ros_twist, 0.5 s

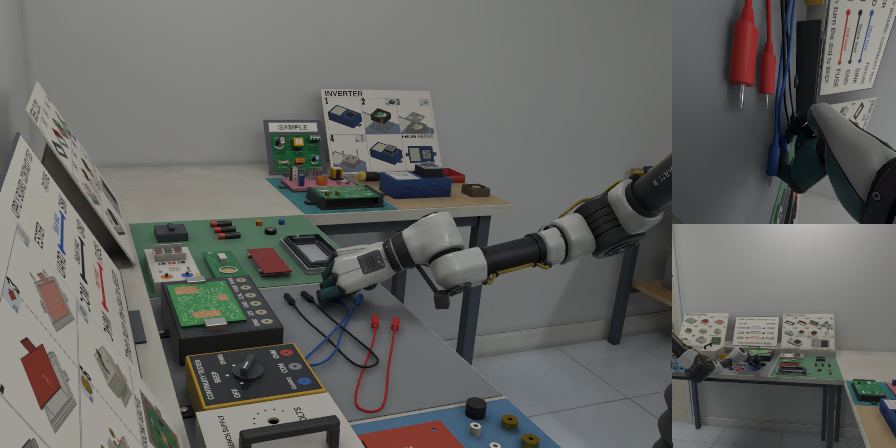R 462 -570 855, 27 -69 -67, 95 31 7, 2, tips 17 34 106, 19 57 108, 6 44 64, -10 41 57, -22 41 52. Base. Camera 858 456 1328, -35 -89 -29, -94 35 6

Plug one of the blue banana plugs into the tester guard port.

twist: {linear: {x: 0.014, y: 0.026, z: 0.062}, angular: {x: 0.17, y: -0.01, z: -0.10}}
gripper: {position: 0.000}
thumb: {thumb_x: 0.001, thumb_y: -0.002, thumb_z: 0.000}
index: {index_x: 0.000, index_y: 0.000, index_z: 0.000}
middle: {middle_x: 0.000, middle_y: 0.001, middle_z: -0.002}
ring: {ring_x: -0.002, ring_y: 0.002, ring_z: -0.002}
little: {little_x: -0.001, little_y: 0.002, little_z: -0.002}
cmd_vel: {linear: {x: 0.000, y: 0.000}, angular: {z: 0.000}}
